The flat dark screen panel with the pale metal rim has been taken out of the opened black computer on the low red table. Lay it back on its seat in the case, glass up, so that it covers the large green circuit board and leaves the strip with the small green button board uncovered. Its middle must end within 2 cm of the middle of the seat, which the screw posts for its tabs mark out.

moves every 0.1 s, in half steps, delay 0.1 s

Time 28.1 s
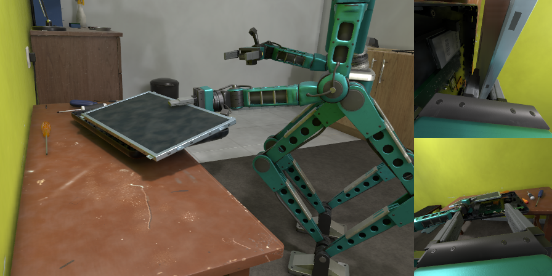C520 R529532586432507427428507569094e639537612 L472564500407510465492401493020e586541491

L455486580e423486524
L460484565e436482528
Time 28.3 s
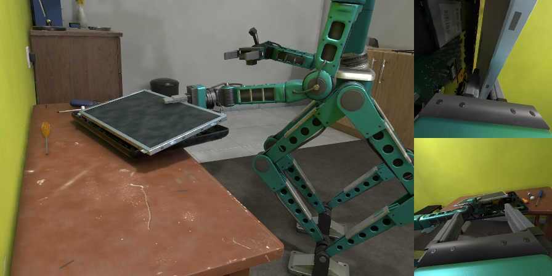C520 R529532586432507427428507569094e639537612 L467564511407510465492401493020e578539495

L469488552e450482528
L476486544e457482528
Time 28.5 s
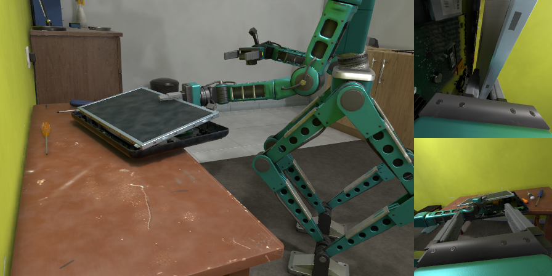C520 R529532586432507427428507569094e639537612 L463565517406510466492401493020e572537499

L480488535e466484523
L484486528e470484519
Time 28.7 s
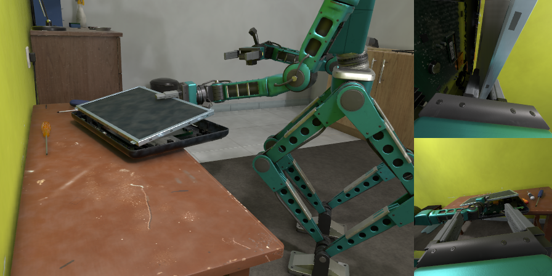C520 R529532586432507427428507569094e639537612 L460565522406510466492401493020e569535502

L492488516e480490508
L497488505e490496502
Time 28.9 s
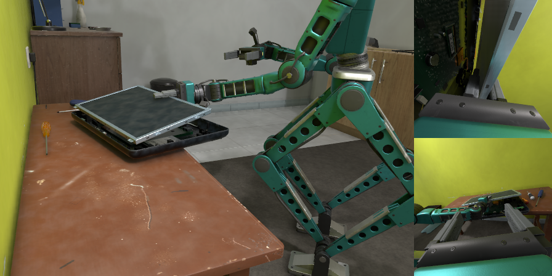C520 R529532586432507427428507569094e639537612 L458565524406510466492401493020e567534503

L500488500e495498497
Le495498497
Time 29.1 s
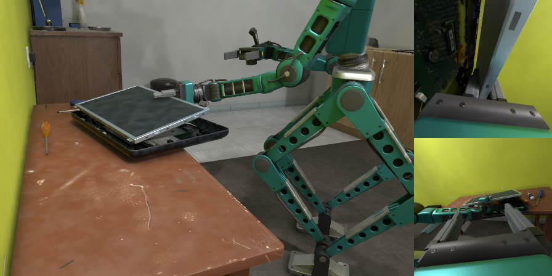C520 R529532586432507427428507569094e639537612 L458565524406510467492401493020e567534503

hold
L500488500491500509500
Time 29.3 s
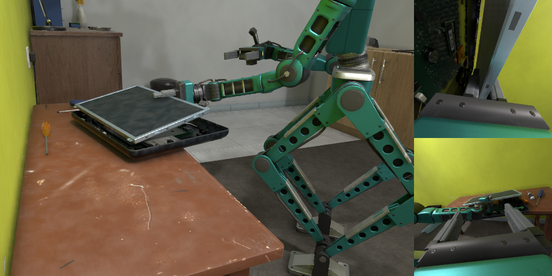C520 R529532586432507427428507569094e639537612 L458565525406510467492401493020e567534503

hold
hold
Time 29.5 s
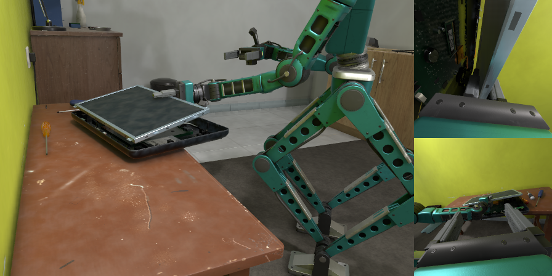C520 R529532586432507427428507569094e639537612 L458565525406509466493400494020e566534503

hold
hold
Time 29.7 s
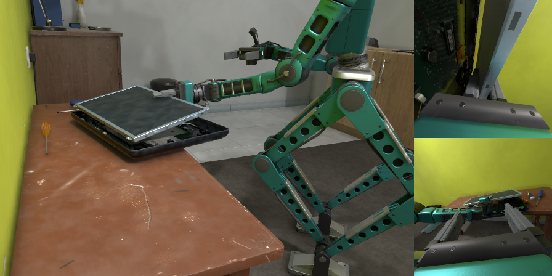C520 R529532586432507427428507569094e639537612 L458565525406509466493400494020e566534503

L503486499
L504482497
hold
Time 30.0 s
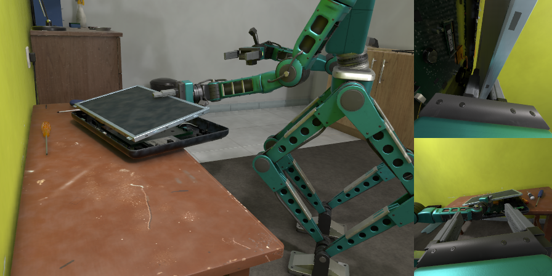C520 R529532586432507427428507569094e639537612 L458564525406509466493400494020e567534503

hold
hold
L503502499
